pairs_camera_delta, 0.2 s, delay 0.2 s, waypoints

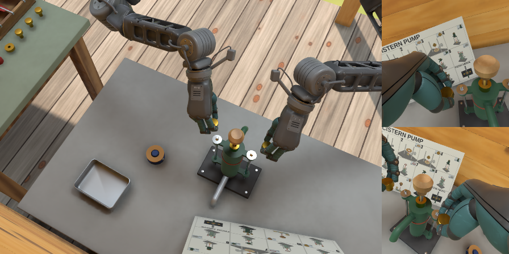R 61 -14 1036, 31 49 81, -25 87 -43, 20, tips 15 30 124, 24 63 125, 7 66 125, -10 43 55. L 201 47 1001, -26 39 88, 17 -88 44, 20, tips 15 -30 124, 24 -63 125, 7 -66 125, -10 -43 56. Base. Camera 1174, -3 -44 -90

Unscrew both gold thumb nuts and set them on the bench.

R: position x=-21 y=-37 z=+55 rotation rx=+0.2 ry=+6.6 rz=+13.2 grip=-14 thumb thumb_x=+1 thumb_y=+15 thumb_z=-5 index index_x=-1 index_y=-8 index_z=-3 middle middle_x=+0 middle_y=-9 middle_z=-3 ring ring_x=+0 ring_y=-1 ring_z=+1 | L: position x=+59 y=+0 z=+34 rotation rx=+0.3 ry=+6.6 rz=+13.2 grip=-14 thumb thumb_x=+2 thumb_y=-17 thumb_z=-6 index index_x=-1 index_y=+9 index_z=-3 middle middle_x=+0 middle_y=+7 middle_z=-3 ring ring_x=+0 ring_y=+0 ring_z=+0 | base forward=+0 left=+0 turn_left=+0.0
